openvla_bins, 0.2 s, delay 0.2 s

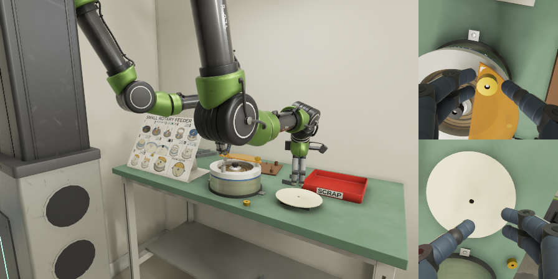R 302 136 857, 1 98 21, -29 20 -94, 31, tips 0 -25 145, 12 24 147, -12 24 147. L 71 48 1101, -3 99 16, 53 -12 84, 30, tips 0 25 146, 12 -23 147, -12 -23 147. Base. Camera 409, -1 -98 -20

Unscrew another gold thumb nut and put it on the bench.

128 128 128 128 128 128 63 128 128 128 128 128 128 128 128 128 128 128 128 128 128 128 48 128 124 128 128 132 128 128 132 128 128 128 128
